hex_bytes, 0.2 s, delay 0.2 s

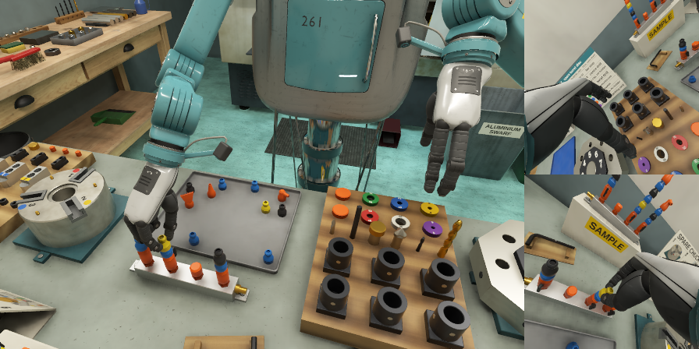R -181 418 339, 0 100 -3, -52 -2 -85, 3, tips 14 33 124, 16 57 126, 7 44 66. L 246 285 375, 0 100 0, 28 0 96, 96, tips 15 12 123, 21 -106 124, 4 -106 125. Base. Camera 533, -2 63 77, 100 2 0

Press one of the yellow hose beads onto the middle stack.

810819778800800800F287FE7CA802801828810800800800800800800800800800000800800800800800800800800800800800800
